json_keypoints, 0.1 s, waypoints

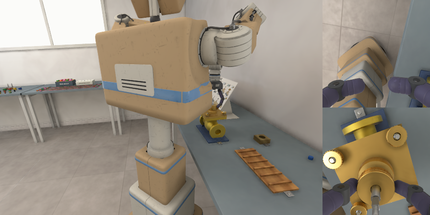R 381 -92 182, 0 0 -100, 39 -92 0, 40, tips 0 -29 146, 0 28 146. L 327 252 317, 0 0 -100, 84 -54 0, 25, tips 0 21 130, 0 -20 131. Base. Camera -495 -432 504, 72 60 -34, 63 -78 -5
{"right": {"points": [380.8, -92.9, 302.2, 369.5, -64.7, 182.3, 392.9, -120.3, 182.2], "thumb": [0.0, -29.3, 145.9], "index": [0.0, 27.7, 146.1]}, "left": {"points": [327.2, 251.9, 436.7, 345.7, 239.4, 316.7, 307.7, 263.8, 316.8], "thumb": [0.0, 21.4, 130.3], "index": [0.0, -20.4, 130.6]}, "base": [0.0, 0.0, 0.000]}

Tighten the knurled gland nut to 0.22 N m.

{"right": {"points": [380.4, -93.4, 302.6, 375.6, -71.0, 182.7, 385.8, -115.2, 182.6], "thumb": [0.0, -16.2, 142.1], "index": [0.0, 10.1, 141.1]}, "left": {"points": [327.0, 251.4, 436.8, 345.5, 239.0, 316.7, 307.4, 263.7, 316.9], "thumb": [0.0, 22.8, 130.6], "index": [0.0, -19.8, 130.4]}}
